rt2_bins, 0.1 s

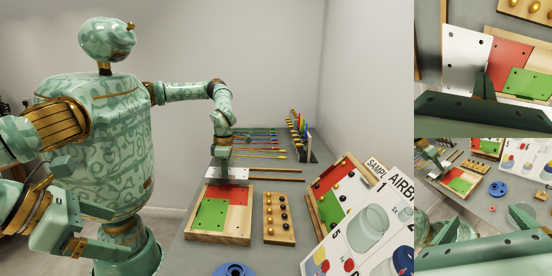R 292 -384 198, 53 52 -67, 70 -72 -1, 110. L 426 70 78, -1 0 -100, -1 -100 0, 1. Base. Camera 542 -675 474, -21 92 -32, 98 20 -7

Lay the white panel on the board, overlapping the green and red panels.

0 128 128 128 128 128 128 0 135 116 128 127 128 160 254 128 128 128
